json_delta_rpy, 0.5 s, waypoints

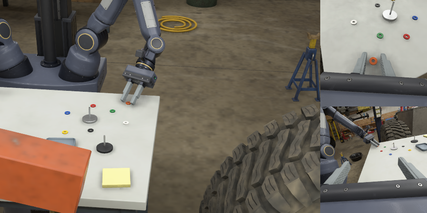R 459 -97 132, -11 99 -7, 99 10 -13, 110. L 421 393 15, 70 -34 -62, -44 -90 0, 30. Camera 1996 572 866, -87 -4 -48, -6 100 3

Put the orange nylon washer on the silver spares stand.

{"right": {"position": {"x": 0.3, "y": 0.0, "z": -0.2}}, "left": {"position": {"x": 0.0, "y": -0.2, "z": -0.7}, "grip": 0.14}}
